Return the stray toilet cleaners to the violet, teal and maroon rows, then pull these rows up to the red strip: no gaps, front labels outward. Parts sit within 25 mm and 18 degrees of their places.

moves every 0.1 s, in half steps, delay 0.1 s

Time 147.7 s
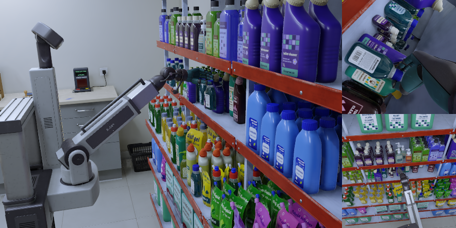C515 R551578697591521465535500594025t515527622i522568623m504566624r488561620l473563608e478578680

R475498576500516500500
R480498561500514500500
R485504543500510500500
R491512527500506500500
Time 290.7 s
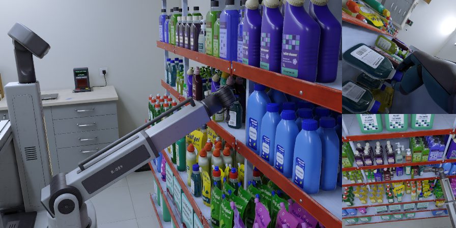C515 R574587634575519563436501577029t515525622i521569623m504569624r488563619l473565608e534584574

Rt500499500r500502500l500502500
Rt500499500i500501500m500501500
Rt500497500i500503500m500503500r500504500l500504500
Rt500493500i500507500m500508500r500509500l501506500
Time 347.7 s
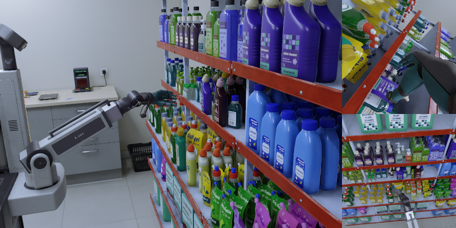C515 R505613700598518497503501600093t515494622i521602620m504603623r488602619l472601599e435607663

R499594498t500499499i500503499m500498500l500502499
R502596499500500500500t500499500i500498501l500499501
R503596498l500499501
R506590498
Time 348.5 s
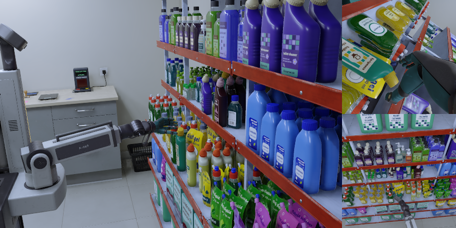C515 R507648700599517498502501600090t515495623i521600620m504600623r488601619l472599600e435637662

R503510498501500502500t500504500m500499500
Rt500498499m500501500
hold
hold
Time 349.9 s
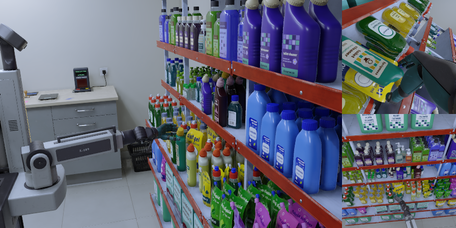C515 R510656699598517498502500600091t515494622i521600620m504601623r488601619l472599600e439645662

R514528496
R509516496
hold
hold
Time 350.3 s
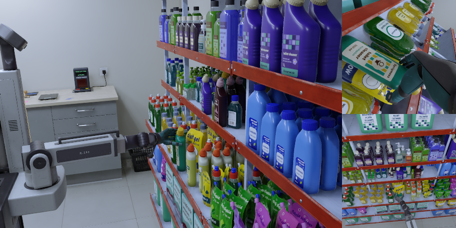C515 R513660699599517498502500600091t515494622i521600620m504601623r488601619l472599600e441648662

Rt500502500i500499501m500499500r500498500l500504498
Rt500505500i500496501m500496500r500495500l500502500
Rt500505500
Rt500505500i500496501m500496500r500495500
Rt500505500i500502500m500496500r500495500l500498501
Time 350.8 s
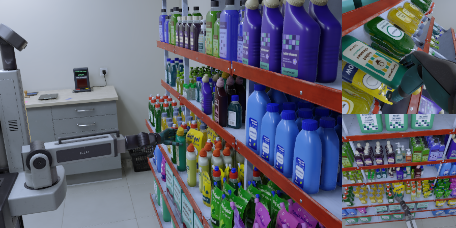C515 R513660699598517498502500600083t515499622i521596621m504598623r488596619l472601599e441648662

Rt500505500i500504499m500496500r500495500l500497502
Rt499504500i500502500m500496500r500495500
Rt499504500i500497501m500496500r500495500l499500500
Rm500495500r500495500l500499501
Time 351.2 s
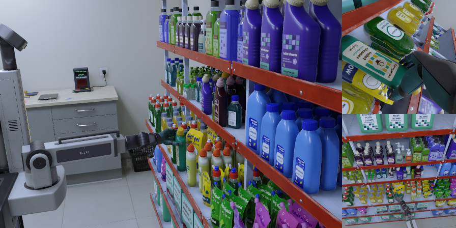C515 R513660699598517498502500600076t515504622i521598621m504593623r488589619l472598600e441648662

Rt500503500i500495501m500495500r500495500l500497502
Rt500497500i500495501m500495500r500495500
Rt500497500m500495500r500495500l500496502
Ri500497501m500495500r499500500l500496502
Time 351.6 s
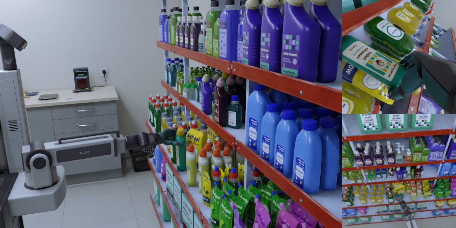C515 R513660699598517498502500600071t515504622i521592622m504587623r488585619l472595602e441648662

Ri500495501m500495500l500496502
Ri500492501m500499500r500502500l501496502
Rl501496501
Rm500501500l500496501
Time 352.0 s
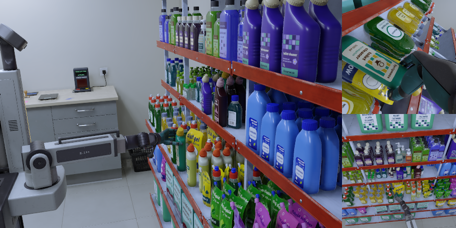C515 R513660699598517498502500600068t515502622i521585623m504584623r488586620l473588604e441648662

Rt500507500i500499500m500498499r500499500l500494502
Rt501520499i500494500m500494499r500498500l500494502
Rt502530497i500487501m500491499r500496500
Rt502529496i499483500m500489498r500496500
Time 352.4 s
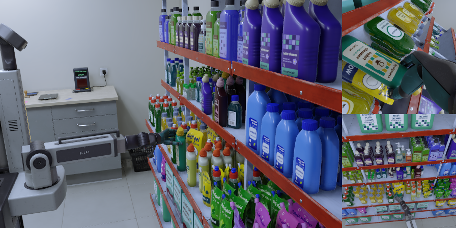C515 R513660699598517498502500600064t515506622i521586623m504585623r488584620l472583606e441648662

R502494499t502531495i499479499m500485498r500496500l500499500
R502488499r500496500l500497501
Rt501532494i500481499m500487498r500496500
Rt498532494i500483499
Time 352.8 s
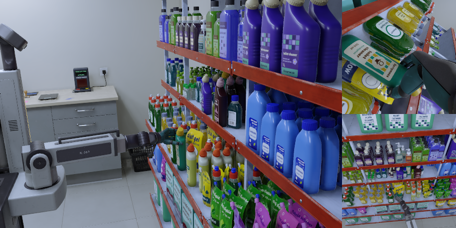C515 R513659699598517498502500600062t518506623i521584623m504583623r487582620l472580607e441647662

hold
Rt496532493i499482499r500497500
R501492497
R498466497t495531493
R498438497
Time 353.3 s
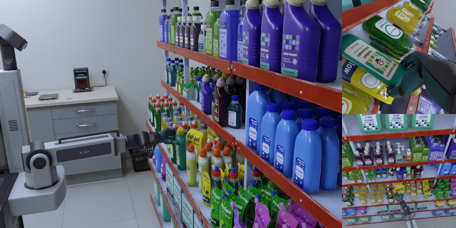C515 R513656699598517498502500600062t518507623i521586623m504583623r487582620l472579607e441645662

R499416498
R499404498t494531493i500480499m501487498
R499398498500500500500
R501394497
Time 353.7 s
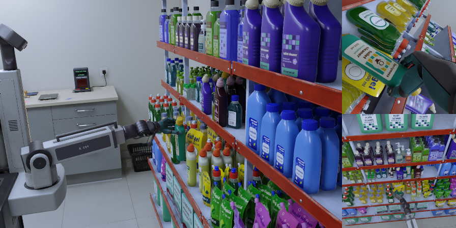C515 R512639699598518498502500600063t517507623i521585623m504584623r487582620l472579607e441628662

R501392497
R499392498
R499394498
R501396497t494531493r501496499
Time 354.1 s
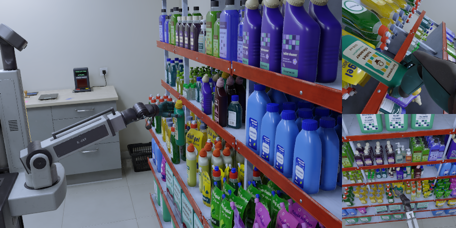C515 R512613698598518498502500600063t516507623i522585623m505584623r487582620l472579607e441609662

R506404491
R512414482
R526426466l501498500
R538432452
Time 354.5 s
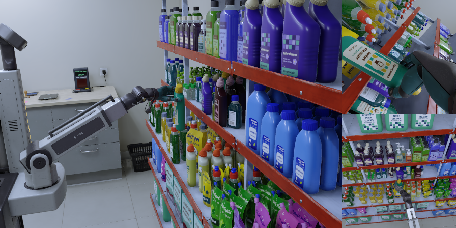C515 R514595696598518498502500600063t515507623i522585623m505584623r488583619l472579607e445593659

R547436441
R553438435500500500500l500501500
R555440434
R553444439
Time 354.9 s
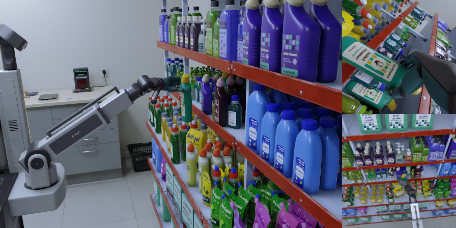C515 R526580681598518498502500600063t514507623i522585623m505584623r488583619l472580607e456580649

R554452451
R556462466t497530493l501498500
R561476484500498500500
R563488495500496500500
